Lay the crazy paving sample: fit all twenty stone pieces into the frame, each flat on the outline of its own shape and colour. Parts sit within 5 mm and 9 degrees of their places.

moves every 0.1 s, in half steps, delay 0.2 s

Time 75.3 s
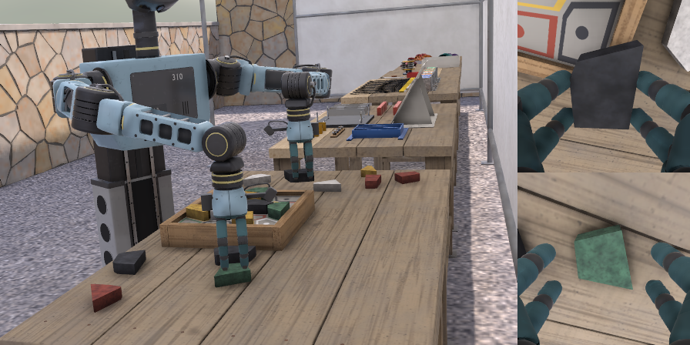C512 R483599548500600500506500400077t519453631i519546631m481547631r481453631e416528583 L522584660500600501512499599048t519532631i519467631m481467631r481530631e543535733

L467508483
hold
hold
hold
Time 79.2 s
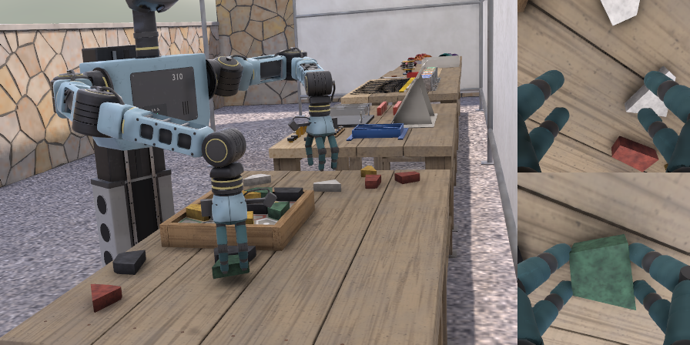C512 R482598548500600500507500400043t519467631i519526631m481533631r481465631e415527582 L544586697499600500465500594064t519540631i519460631m481460631r481540631e525519770

R472432557500556500500 L577502616502444499500
R466456570500572500500 L577502616501444497500
R460476578502580499500 L577504616501444497500
R459488582502584499500 L575506615501444497500
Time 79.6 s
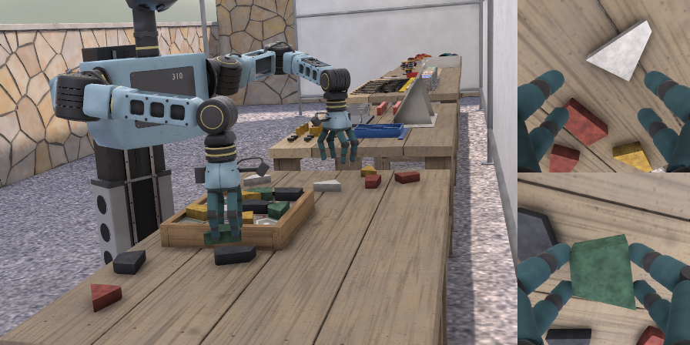C512 R479585556500600499481499402043t519467631i519526631m481533631r481465631e406520579 L558587716499600500437500577064t519540631i519460631m481460631r481540631e515515778

R459496587502584499500 L577508614502444499500
R459498587503584501500e456480495 L577512614502442499500
R459500587503584501500 L576520612502444499500
R459500587503586501500 L572530607501446497500
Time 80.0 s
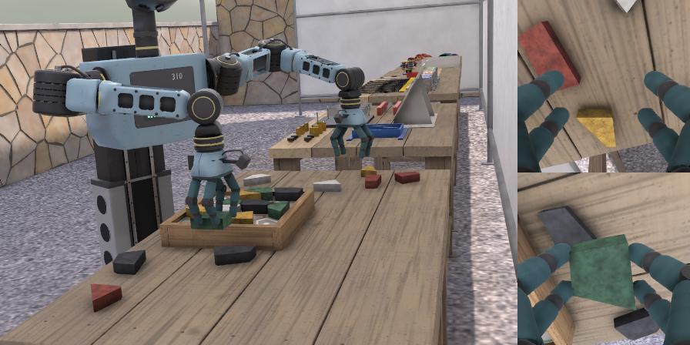C512 R472584570501600499438500422043t519467631i519526631m481533631r481465631e397517577 L571588736499600499415499552064t519540631i519460631m481460631r481540631e512513780

R459500587503586501500 L560542588501456497500
R459500587503586501500 L540552559501470497500
R459500587502584499500 L520548529
R459500587502584499500 L506532511
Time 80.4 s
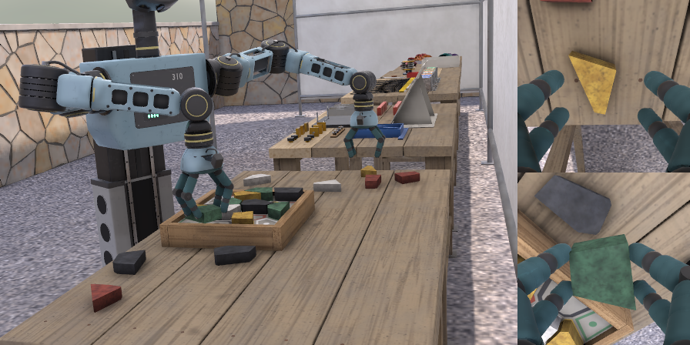C512 R466584585500600499408500460043t519467631i519526631m481533631r481465631e391515577 L582595751499600499404500527064t519540631i519460631m481460631r481540631e515515778

R459502587502584499500
R458502585503584501500 L497502499502500499500
R459502587503584501500e499490503
R460502586503580501500
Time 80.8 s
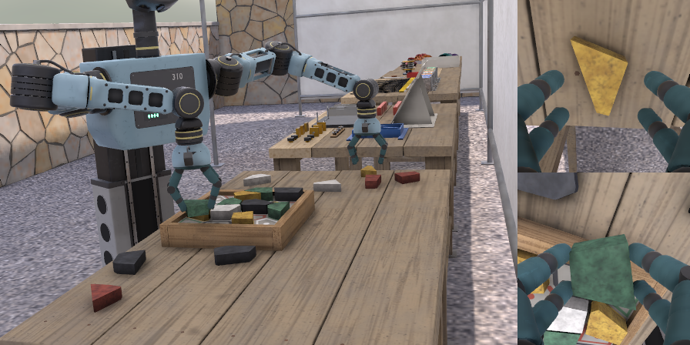C512 R460584599501600499400501508043t519467631i519526631m481533631r481465631e387514577 L583599753500600500403500525064t519540631i519460631m481460631r481540631e516516778

R462506579501566502500
R467510567501544502500
R475510546
R485506526502510499500
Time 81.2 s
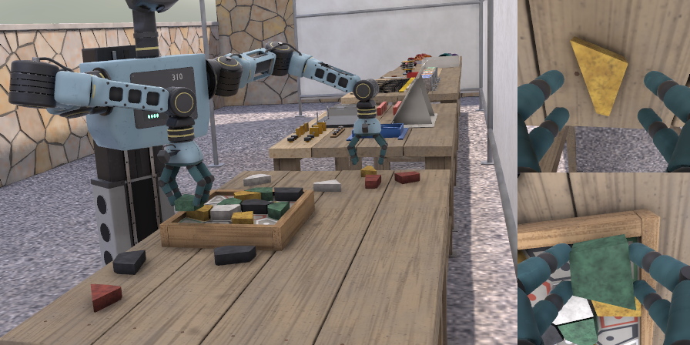C512 R454585612500600499411500546043t519467631i519526631m481533631r481465631e388513577 L583599753499600500403499525064t519540631i519460631m481460631r481540631e516516777

hold
R497500503
hold
hold
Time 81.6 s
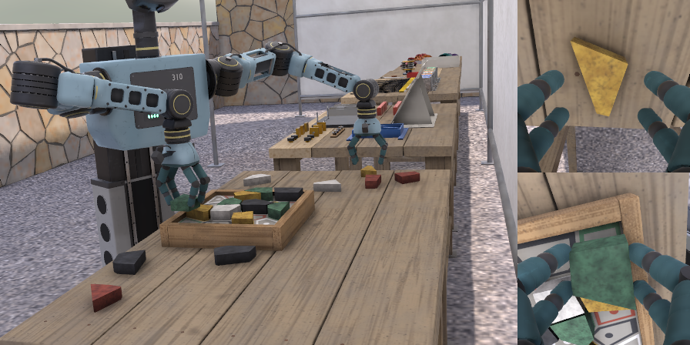C512 R452586615500600500413500550043t519467631i519526631m481533631r481465631e388513577 L583599753500600500403499525064t519540631i519460631m481460631r481540631e516516777

hold
R497506499500494500500t500505500i500493499m500491499 L498522501t500495500i500505500m500504500r500495500
R497514497500492500500t500504500i500494499m500493499r500508499 L498542501
R497528497i500495499 L498542501t500495500i500505500m500505500
R497538499500496500500t500503499m500494499r500507499 L498528501t500495500i500505500m500505500r500495500
R496538501i500495499r500506499 Lt500495500i500505500m500505500r500495500
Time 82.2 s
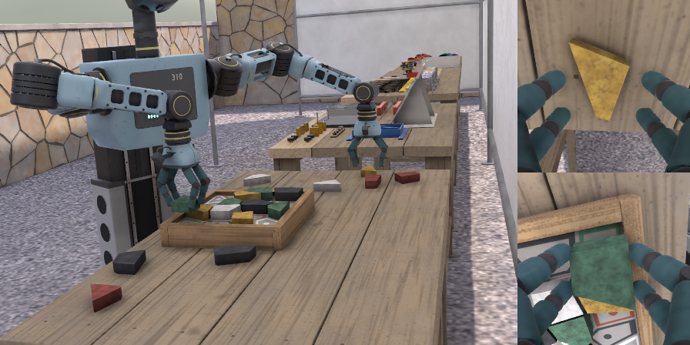C512 R452588615500600500412500548044t519467631i519527631m481533631r481465631e389514577 L583603753499600500403499525057t519536631i519463631m481463631r481536631e518517776

R496532501m500495499 Lt500495500i500505500m500505500r500495500
Lt500495500i500505500m500505500r500495500
R496508499t500502500 Lt500495500i500505500m500505500r500495500
Ri500496499 Lt500495500i500505500m500506500r500495500
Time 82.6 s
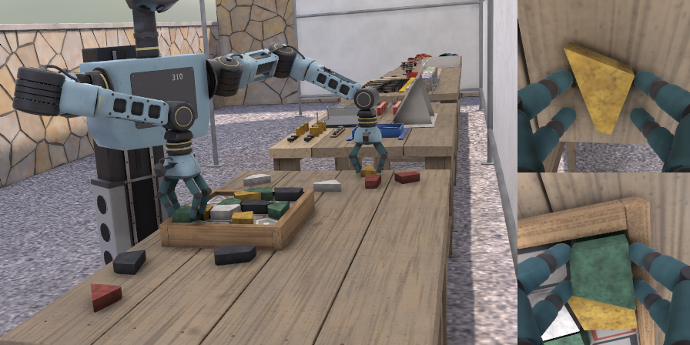C512 R452594615500600500411500547044t519467631i519527631m481534631r481465631e390517577 L583606753500600500403500525046t519531631i519468631m481468631r481531631e518517776

Lt500498500i500505500m500506500r500494500
R498498501m500495500r500505500 Lt500501500i500500499m500506500r500494500
Ri500495499 Lt500501500m500506500r500494500
Rt500501500i500498500m500497500r500503500 Lm500506500r500494500
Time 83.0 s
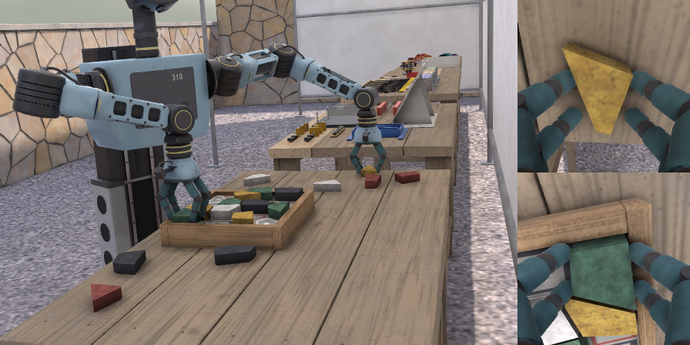C512 R452595615500600500411500547045t519466631i519527631m481534631r481465631e390517577 L583606753500600500403500525041t519528631i519471631m481474632r481526631e518517776

R498496501t500501500i500501500m500500499r500501500 Lm500506500r500494500
R496482499t500498500i500502500m500502500r500498500 Li500500501m500506500r500494500
R494456496t500495500i500504500m500504500r500496500 Lm500506500r500494500
R479446475500496500500t500489500i500516500m500511500r500489500e459472503 Lt500498500i500502500m500503499r500497499
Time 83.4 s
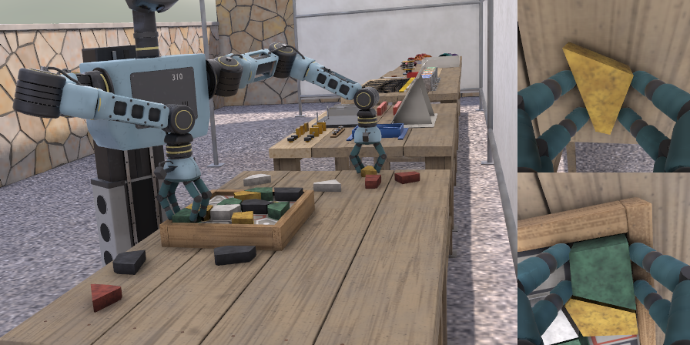C512 R452594615500600500412500547046t519466631i519528631m481535631r481465631e390517577 L583606753500600500403499525043t519529631i519470631m481481632r481519631e518517776

R456458441500490500500i500516500m500510500r500491500 Lt500494499i500508499m500508497r500492497
R433478410500478500500 Li500509498m500510496r500491496
R421494391500468500500m500503500 Lt500494498r500490496
R415504385500462500500 Li500508498
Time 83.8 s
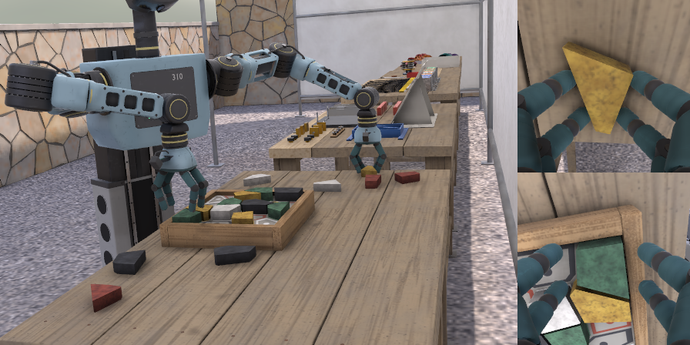C512 R448587609500600500410500544068t519456631i519541631m481543631r481456631e378514577 L583606753499600500403499525040t519527631i519471631m481482632r481518631e518517776

R414512383498458501500 Lt500495499
R417522386499458503500 L498486501m500510496
R421536391499458503500 L498464501i500509498
R434548412499466503500 L495434497
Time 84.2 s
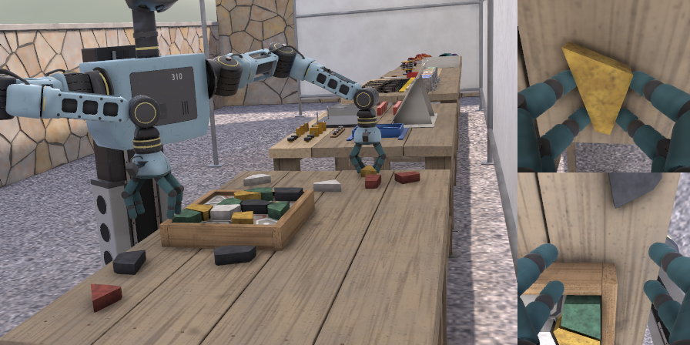C512 R435587590501600500403501523073t519455631i519544631m481545631r481455631e358519583 L583606753499600500403499525039t519527631i519472631m481482631r481517631e518517776

R454560441498478501500 L491406490e471490520
R474554471 L476396470e467486521
R487536487 L456406443
L437432415500502500500
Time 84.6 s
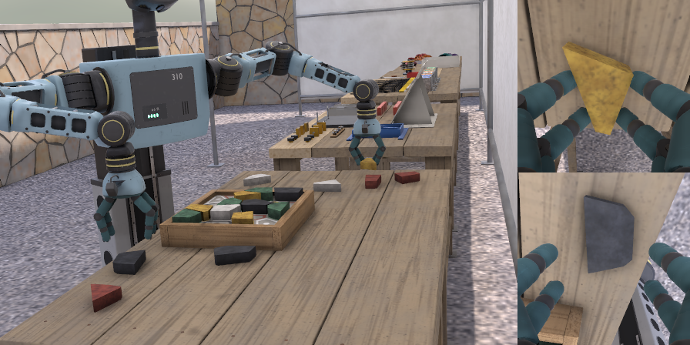C512 R425595577500600501400500505073t519455631i519545631m481545631r481455631e352522586 L582595752500600500403500525039t519527631i519472631m481482631r481517631e514515779

L423460399500504500500
R498500501 L416482388498506501500
L413494385498506501500
L412498383498506501500
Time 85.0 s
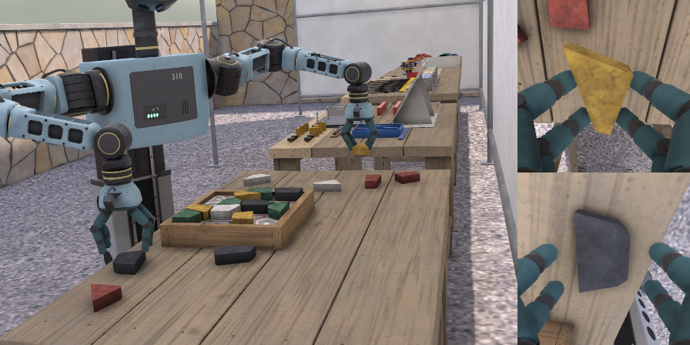C512 R425599576500600500400500505073t519455631i519545631m481545631r481455631e352523586 L573584738500600501404500527039t519527631i519472631m481482631r481517631e511513780

L412500383
L412500381498504501500e540522475
L412500381498504501500
L412498383498506501500
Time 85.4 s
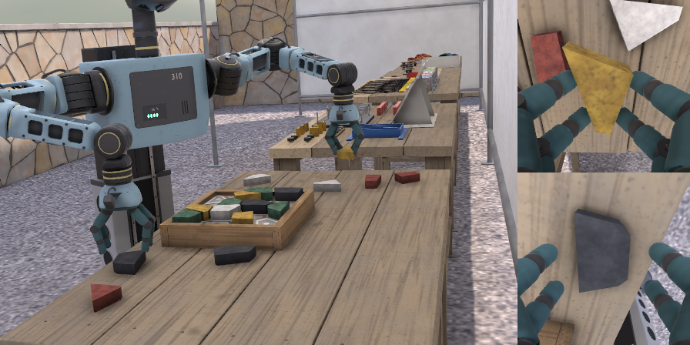C512 R425599576500600500400500505073t519455631i519545631m481545631r481455631e352523586 L558584719501600501404501529039t519527631i519472631m481482631r481517631e514514778

L410498384498506501500
L412498383498506501500
L412498383499506503500
L413498385
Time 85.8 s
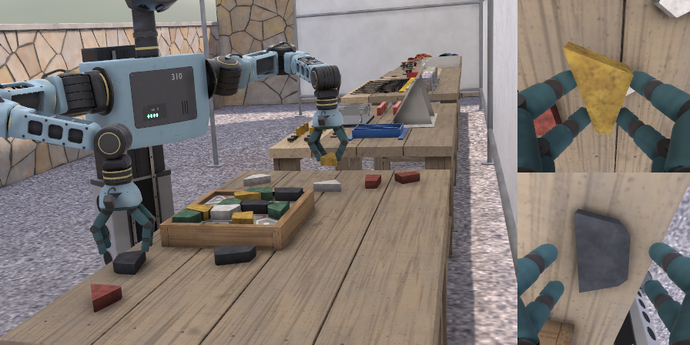C512 R425599576500600500400500505073t519455631i519545631m481545631r481455631e352523586 L544584699501600501405501532039t519527631i519472631m481482631r481517631e525519770

L413498385498504501500
L413500385498506501500
L413500385e555554363
L413500385498506501500
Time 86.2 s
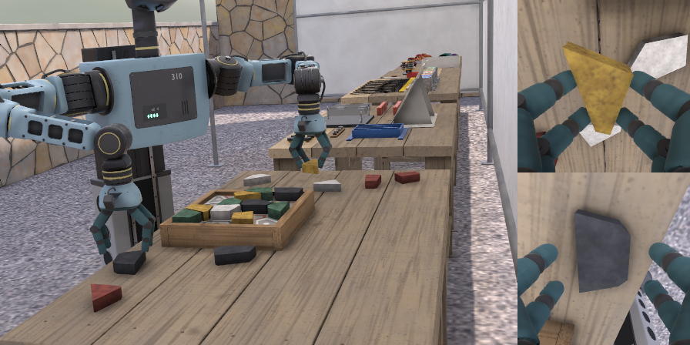C512 R425599576500600500400500505073t519455631i519545631m481545631r481455631e352523586 L530584679500600501406500535039t519527631i519472631m481482631r481517631e537529752

L415500386
L416500388498506501500
L420502393498506501500
L429506409
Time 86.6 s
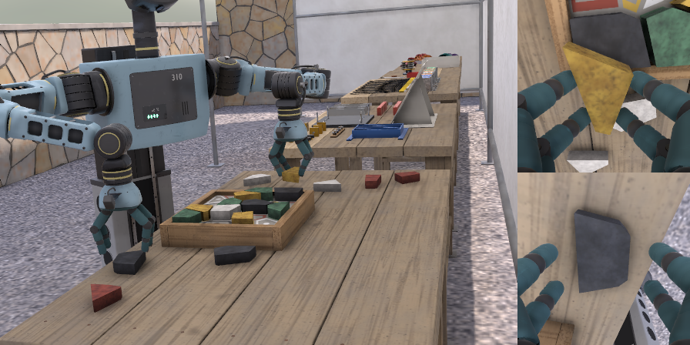C512 R425599575500600500400500505073t519455631i519545631m481545631r481455631e351523586 L515584660500600501407500538039t519527631i519472631m481482631r481517631e543537727

L446510431
L465510457497502499500
hold
L494502496
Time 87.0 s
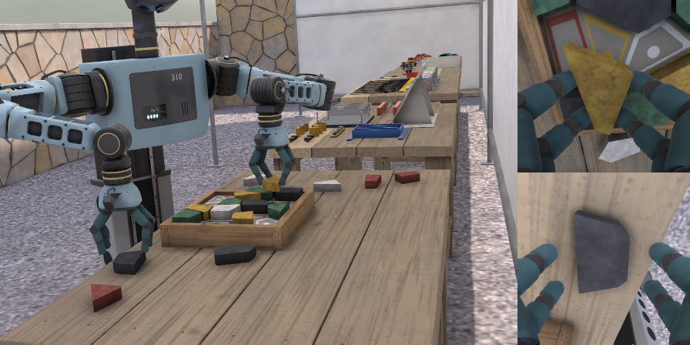C512 R424599575500600500400500505073t519455631i519545631m481545631r481455631e351523586 L504585645500600501408500540039t519527631i519472631m481482631r481517631e541541710

L499498503498500501500
hold
hold
hold
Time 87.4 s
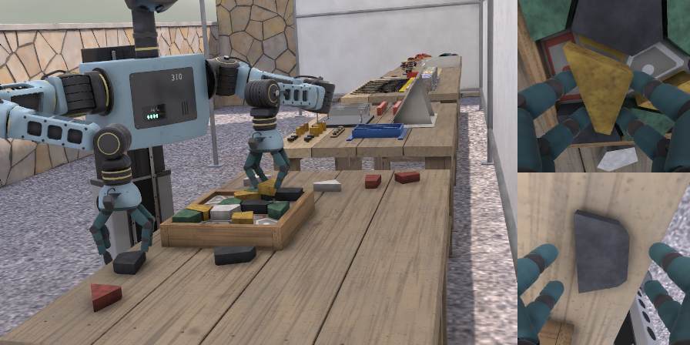C512 R424599575500600500400500505073t519455631i519545631m481545631r481455631e351523586 L503586643500600500408500540039t519527631i519472631m481482631r481517631e541541709

hold
R501498504
L501500502
hold
R501500502
hold
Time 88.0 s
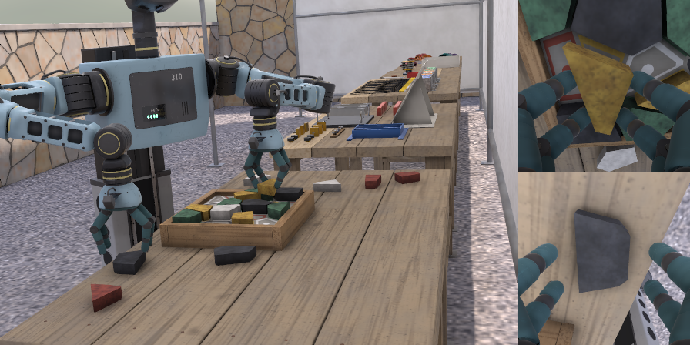C512 R425599576500600500400500505073t519455631i519545631m481545631r481455631e352523586 L503586643500600500408500540039t519527631i519472631m481482631r481517631e541541709

hold
hold
R499522503500498500500t500506500i500495500m500495500r500505500e511496496 L499508503i500508499m500508498r500492498
R501542502500496500500 L497520503
R501542502i500495500m500495500 L497534503i500507499m500506498r500493498
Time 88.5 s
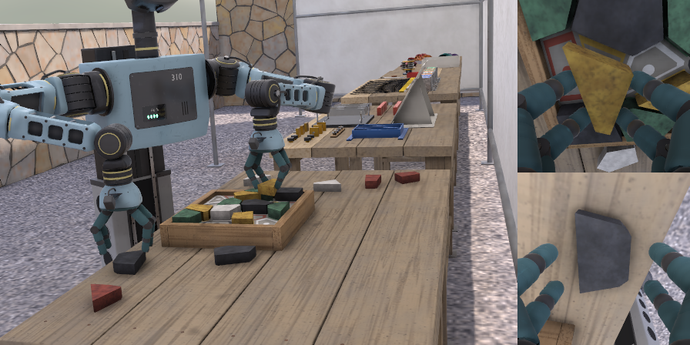C512 R425599576500600500400500504072t519456631i519544631m481544631r481455631e352523586 L503587643500600500408500540039t519527631i519472631m481482631r481517631e541541709

R501528502t500505500i500495500m500495500r500505500 L499540503498500501500t500496499i500506498
Rt500505500i500495500m500495500r500505500 L499538504
Rt500505500i500495500m500495500r500505500 L499530504r500494498
Rt500505500i500495500m500495500r500505500 Li500506499
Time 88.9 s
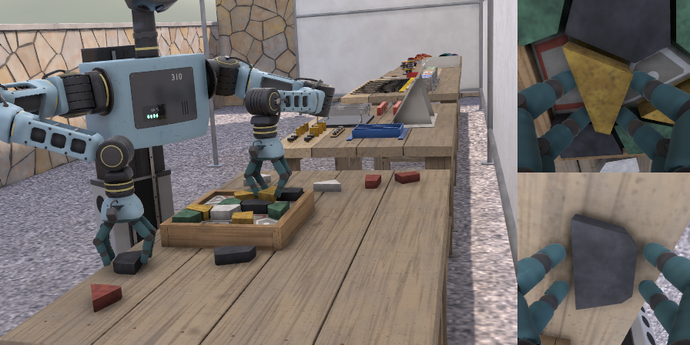C512 R425605575500600500400500503059t519463631i519538631m481538631r481461631e354523584 L503593643500600500408500540039t519527631i519472631m481482631r481517631e540544710

Rt500505500i500495500m500495500r500505500 L499508503
Rt500505500i500495500m500495500r500505500
Rt500501500i500495500m500495500r500505500
Rt500502500i500496500m500496500r500504500
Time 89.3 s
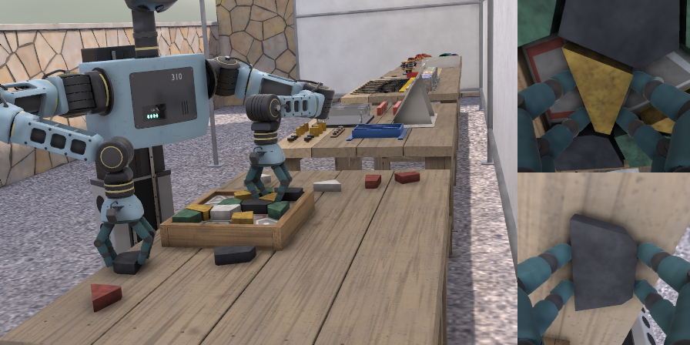C512 R425606576500600500400500503050t519468631i519534631m481534631r481466631e354523584 L503595643500600499408500540039t519527631i519471631m481482631r481517631e540545710

Rt500504499i500493499m500493499r500507499
Rt500507499i500490498m500491498r500510498 Lt500498499i500503499m500503499r500497499
Rm500490498 L501496502t500499500i500500499m500501500r500499500
Rr500510498 L501480502t500502500i500498500m500498500r500502500
L501454502t500504500i500496500m500496500r500504500
R501486502 L518442517500504500500t500511500i500489500m500483499r500517499
R499464503 L551452542500508500500t500517501i500484501m500476500r500525500
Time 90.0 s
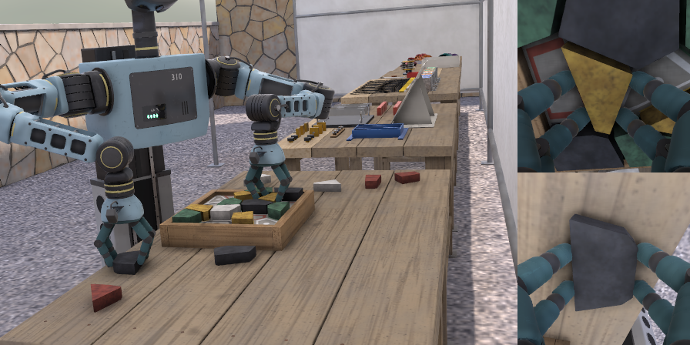C512 R425606576500600500400500503048t519469631i519533631m481533631r481467631e354523584 L503594643500600499408500540042t519528631i519470630m481480631r481519631e540544710

R503440503500502500500 L583472568500514500500t500512501i500489501e518462595
R507420510500506500500 L603488585500520500500t500506500m500488500r500513500
R518412515501520502500 L611496590502526499500i500499500
R526418521504540501500 L613500590502528499500
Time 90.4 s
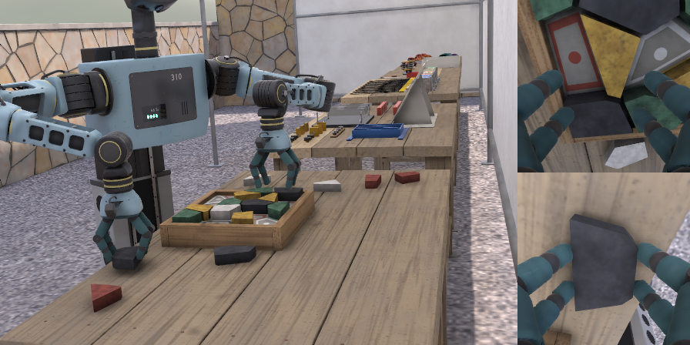C512 R425600575500600500400500503048t519469631i519533631m481533631r481467631e352522585 L511586650500600499411500545070t519543632i519457631m481459632r481540632e543538723

R536432528507558502500 L613500590502530499500
R546448533508568504500 L613500590502530499500
R555462541508572506500e561472474 L613498590502530499500
R559476546508572506500e565472475 L613500590502530499500
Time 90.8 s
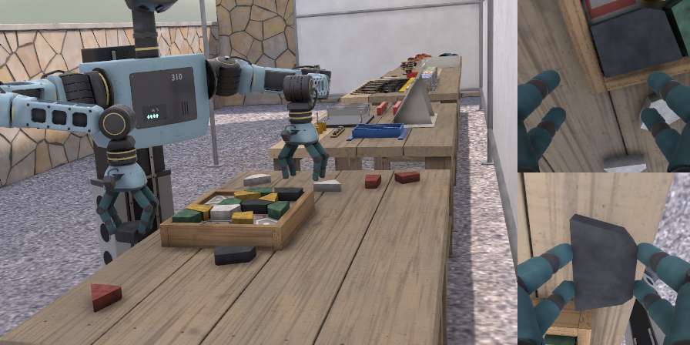C512 R430587579500600503404499527048t519469631i519533631m481533631r481467631e355519584 L530586665499600499419500559070t519543631i519457631m481457631r481543631e541533743

R561484548506572506500e572472477 L611500590500530500500
R561494548506572506500 L611500590500530500500
R561496548507574508500 L610498589499530498500
R561498548507574508500 L610500589501530497500
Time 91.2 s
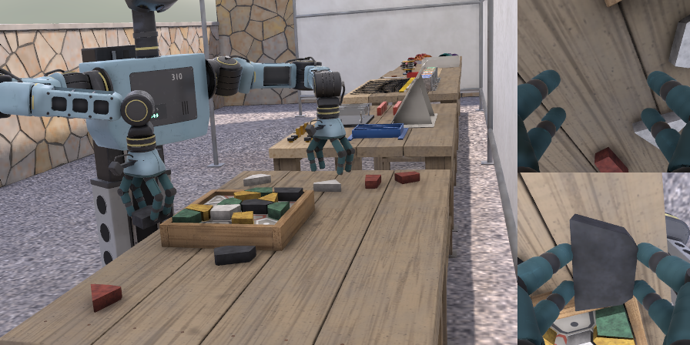C512 R440583586498600507423494564048t519469631i519533631m481533631r481467631e367515580 L550586679499600499431500572070t519543631i519457631m481457631r481543631e535527756

R561498548507574508500 L610500589501530497500
R561498548507572508500 L610502589501530497500
R561498548506572511500 L610502589501530497500
R561498548506572511500 L610506589501530497500
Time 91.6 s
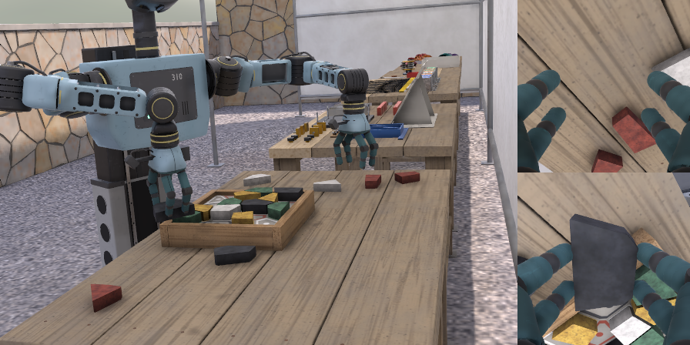C512 R450583594497599512457488589048t519469631i519533631m481533631r481467631e379513577 L569587694499600499444500583070t519543631i519457631m481457631r481543631e532525762

R563498547506572513500e577488503 L610510587502530499500
R561500546506572513500e576488507 L610514587500530500500
R558502544506564511500 L607520583499530498500
R550502539503546510500 L601530579501530497500
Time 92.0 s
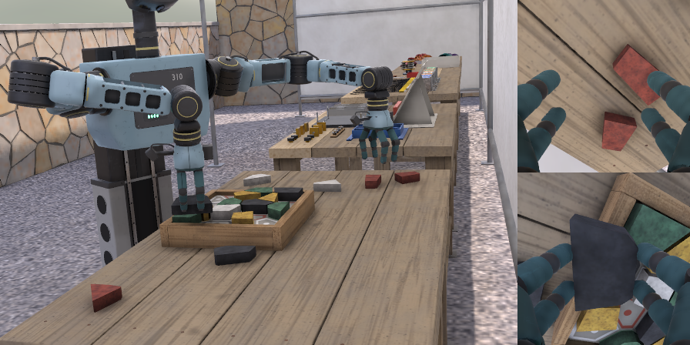C512 R461583602495598517498483599048t519469631i519533631m481533631r481467631e392511578 L588588709499600500459500591070t519543631i519457631m481457631r481543631e533525761

R537502530502528506500 L581540564501524497500
L553552542501516497500
R506500506 L526548521
L509532508
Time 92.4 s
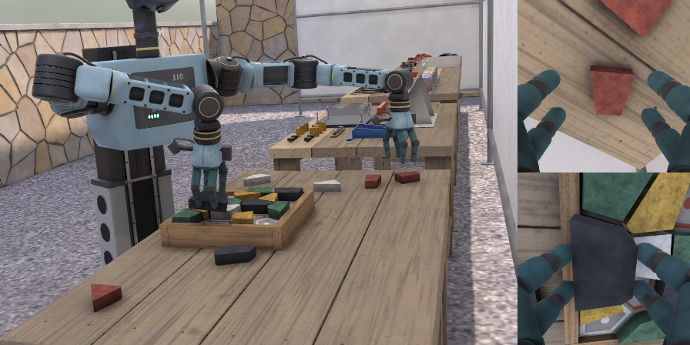C512 R470584608494598520525482595048t519469631i519533631m481533631r481467631e401511579 L605593722499600499474501597070t519543631i519457631m481457631r481543631e536529754

hold
hold
hold
hold
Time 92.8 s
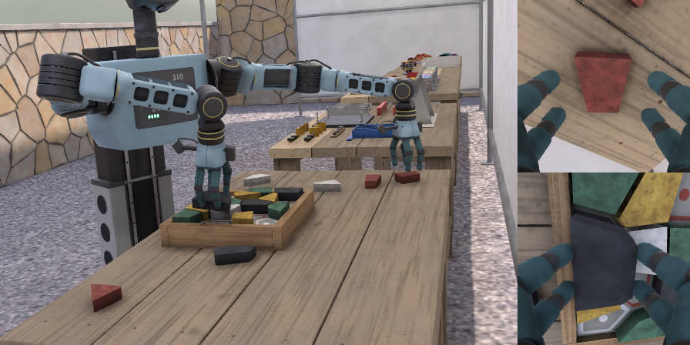C512 R470584609495598520526482595048t519469631i519533631m481533631r481467631e401511579 L607599724500600499476500597070t519543631i519457631m481457631r481543631e537531753

hold
L496498499
R493498498 L492498496
hold
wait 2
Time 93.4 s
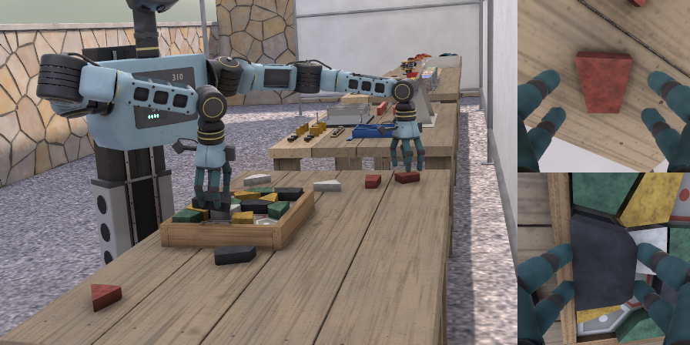C512 R470584609495598520526482595048t519469631i519533631m481533631r481467631e401511579 L607599723500600500476500597070t519543631i519457631m481457631r481543631e537531753

hold
R498508501 L499520503500502500500t500495500i500504500m500504500r500496500
R497518499t500505499i500491499m500491499r500508499 L499540503
R497530499 L499542503t500495500i500504500m500504500r500496500
R497536499i500492499m500492499 L498528501t500495500i500505500m500504500r500495500
